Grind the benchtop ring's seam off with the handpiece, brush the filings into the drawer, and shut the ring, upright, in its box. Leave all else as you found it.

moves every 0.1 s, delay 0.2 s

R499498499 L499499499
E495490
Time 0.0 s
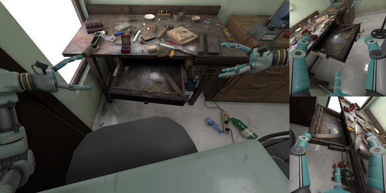C555 R592588356421547539543497590142t500418647i571541647m429541647e629513280 L436589335582536545553482417142t500582647i571459647m429459647e391615257 E488555

E484467
E470441
E463426
E466433
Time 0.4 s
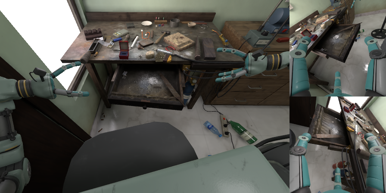C551 R587589358420547537540497592142t500418647i571541647m429541647e628514283 L432590332580536547556481419142t500582647i571459647m429459647e390616252 E486551

hold
hold
hold
hold
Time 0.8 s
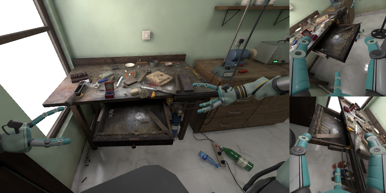C537 R570594365416547526528498596142t500418647i571541647m429541647e620520297 L420596320574536558566481427142t500582647i571459647m429459647e388621235 E479536

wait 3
R497492497 L506499501
R493483495 L512499503
R486468493 L521498507
R480458491 L526498509
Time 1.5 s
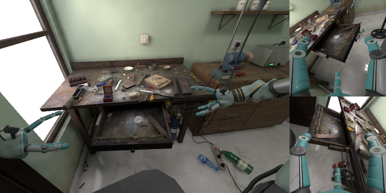C536 R569594365416547525527498596142t500418647i571541647m429541647e619520297 L420596319573536558567481428142t500582647i571459647m429459647e388622234 E478536

R477451490 L525498509
R477451490 L519499506e512505512
R482460491 L510499503
R487471493 L504499501
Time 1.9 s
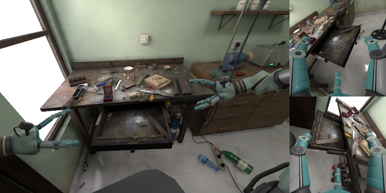C536 R563582363416547525528497596142t500418647i571541647m429541647e615509293 L428596322573536558566481428142t500582647i571459647m429459647e392623238 E478536

R493484496
hold
hold
hold
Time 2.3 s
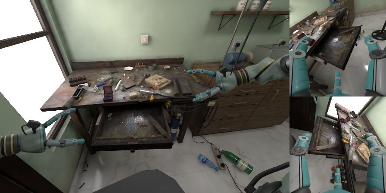C536 R558570361416547525527497596142t500418647i571541647m429541647e610500289 L431596324573536558567481428142t500582647i571459647m429459647e394624240 E478536

hold
hold
R499498498 L499498498
R499497497
L499498498
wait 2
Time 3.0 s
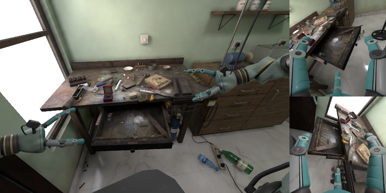C536 R557570361416547525527498596142t500418647i571541647m429541647e610500289 L431596324573536558567481428142t500582647i571459647m429459647e394624240 E478536

hold
B500498501
B501490505
B502478511
B504466517
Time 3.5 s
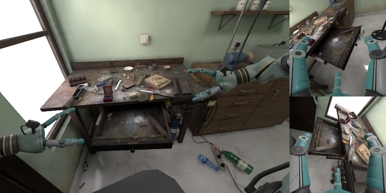C536 R558569361416547525527497596142t500418647i571541647m429541647e611500289 L431596324573536558566481428142t500582647i571459647m429459647e395624240 E478536

B506455522
B507446527
B508440531
B508436533
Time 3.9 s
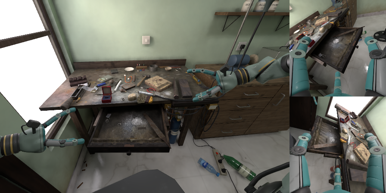C536 R558569361416547525527497596142t500418647i571541647m429541647e613500292 L431596324573536558566481428142t500582647i571459647m429459647e397624241 E478536

L500499498 B508435533
B508435533
B508439531
B507444528
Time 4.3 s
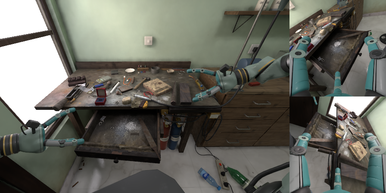C536 R557570361416547525527498596142t500418647i571541647m429541647e610500289 L431596324573536558567481428142t500582647i571459647m429459647e394624240 E478536

B506452524
B505461520
B503473514
B502485507
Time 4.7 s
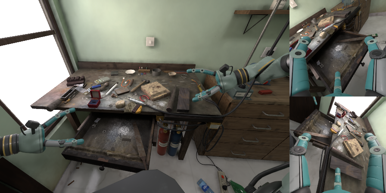C536 R557570360415547525527498596142t500418647i571541647m429541647e609499288 L430596323573536558567481428142t500582647i571459647m429459647e393624239 E478536

R498497497
hold
hold
hold
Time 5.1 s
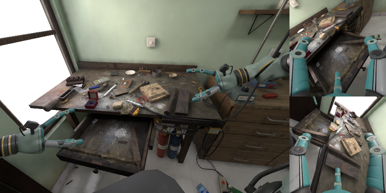C536 R557569360415547525527498596142t500418647i571541647m429541647e609499288 L430596323573536558567481428142t500582647i571459647m429459647e392624239 E478536

hold
hold
hold
hold
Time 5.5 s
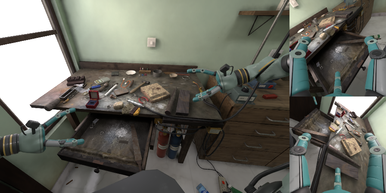C536 R558570361416547525527497596142t500418647i571541647m429541647e610500289 L431596323573536558566481428142t500582647i571459647m429459647e394624240 E478536

R501497499504500499500t500504500i497498500m503498500 L500497494499501498500t500496500i496502500m504502500
R504496501508501498500t500512500i490494500m510494500 L501494487498503496500t500489500i490506500m510506500
R509495502515502495500i490494500m510494500 L503488475495507492500t500493502i491505503m509505503
R513493504523503493500t500510499i491495499m509495499 L505483463493510489500t500499500i499501500m501501500
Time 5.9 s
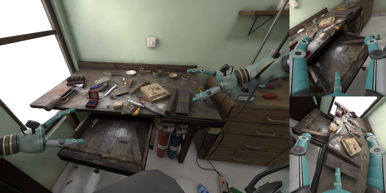C536 R558569361416547526527496596142t500419647i570540647m430540647e610500288 L431596323573536558566481428142t500581647i570459647m430459647e394624240 E478536

R518491505531504488500t500507499i491495499m509495499 L506476448490516484500t500499499i498501499m502501499e495499491
R521491507537504484500t500506500i490495500m510495500 L507471435488520481500t500499499i499500499m500500499e497501491
R523493508538505480500t500505500i489494500m511494500 L505467428487524480500t500497499i498501499m502501499e497500493
R523496508536505477500t500506500i489494500m511494500 L503466426487527481500t500495501i494503501m506503501e498500495
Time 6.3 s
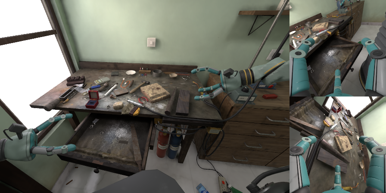C536 R563567363422545544529464589114t500434646i556532646m444532646e619503277 L433589308586528543551464422129t500574647i562464647m438464647e392624236 E478536

R523498509533506474500t500507500i490494500m510494500 L499465427487531481500t500485502i481511502m520511502e500500499
R522499511531507472500t500508500i490494500m510494500 L495465429488534481500t500497501i497502501m503502501e504502504
R522500514529507470500t500509500i490494500m510494500 L489466434489537480500t500503499i505497499m495497499e509503511
R523499516528508468500t500509500i490494500m510494500 L483468441491540478500m489494498e515506518
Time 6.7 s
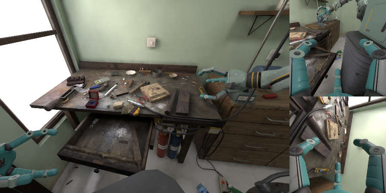C536 R571566367436541565519426565093t500440646i545526646m455526646e627511268 L435578284598513513518445419115t500568648i556467648m444467648e391624234 E478536

R524496520527509466500t500509500i490494500m510494500 L477471455493543476500e522507527
R524494523527510465500t500511500i490494500m510494500 L472475469494544475500e529507533
R523491526527510463500t500512500i490494500m510494500 L470479487495544474500e536506539
R521489528527511462500t500512500i490494500m510494500 L471483503495543472500e541506538
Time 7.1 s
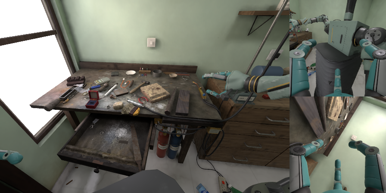C536 R580566374458535584489406533069t500451646i534520647m466520647e634523264 L429566261593485466465438430123t500570647i560465647m440465647e396626239 E478536

R518489528526512461500t500512500i496497500m504497500 L477486520493540469500e544507535
R516491527524513461500t500512500i496497500m504497500 L484487531490536468500e544508527
R514495525520514460500t500506500i499499500m501499500 L491487538484528468500e538510515
R513498523516515459500t500505498i489494496m511494496 L495486538479521470500e531513501
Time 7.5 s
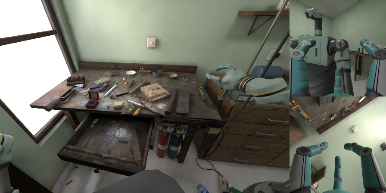C536 R589563384483518597448415506042t500465646i523513647m477513647e636534270 L418558259553456428417455467124t500570647i561465647m439465647e409629252 E478536

R514503520510517461500t500503500i499500500m501500500 L497486535473513475500e519516486
R515505516505518463500t500506498i494497497m507497497 L497486531469507480500
R516507513499518467500t500512496i487493494m513493494 L496487527467502487500
R516506510494517469500t500499501i501501501m499501501 L495488525466499491500
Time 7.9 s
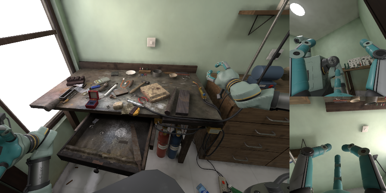C536 R594562394505500600413451504028t500474645i517510645m483510645e634543282 L414553273509427433401487501125t500570647i561465647m439465647e421633254 E478536

R516504509490516472500t500503500i496498499m503498499 L496490525465498496500
R516502508488514474500t500495503i510506504m490506504 L498492527465498499500e480507460
R515499507486513476500 L501494530465499503500e475502462
R515497506484511477500 L504496533465499505500e473498466
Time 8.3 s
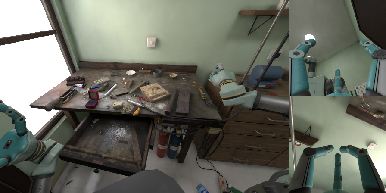C536 R601564398526499597404489525020t500478645i514508644m486508644e632554289 L412548284497405469400502504125t500570647i561465647m439465647e419638242 E478536

R514495506482509478500 L508499537465499508500
R514495506481508479500 L511502541465499510500
R514494505480506480500 L513506547466500511500
R514493505479505480500 L515509553467500512500
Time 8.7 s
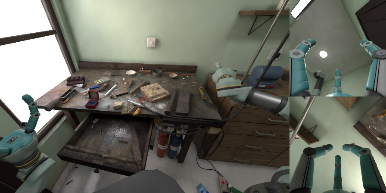C536 R607565401540507591410523538031t500476646i520512646m480512646e630561294 L414546298502401512400498503125t500570647i561465647m439465647e410638229 E478536

R515492505478503480500 L516512560468500512500
R515493506477502480500 L516513565469500513500
R516494505476500481500 L516513571471500512500
R518496505474499481500 L516512574472500511500
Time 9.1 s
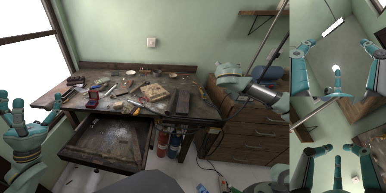C536 R613563403549519585422554533031t500476646i521512646m480512646e627565299 L420550318516415551401485506125t500570647i561465647m439465647e402634228 E478536

R520498504473498481500 L518510576474500510500
R521501503472497481500 L521507577475500511500
R522503502471496481500 L525504577475501511500e497460562
R524506501469496482500 L529503576475501512500e502455564
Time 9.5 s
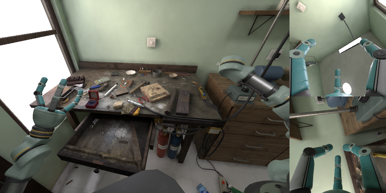C536 R620563405555533577438578511031t500476646i521512646m480512646e623566304 L427556346526441576404475514125t500570647i561465647m439465647e397626242 E478536

R525510500467495482500 L534505572473500513500e506450564
R526514498466494483500 L537508567471500515500e508442562
R527517495464493483500 L535515557468499517500e509438556
R528519492463492484500 L532524545466499520500e510435549
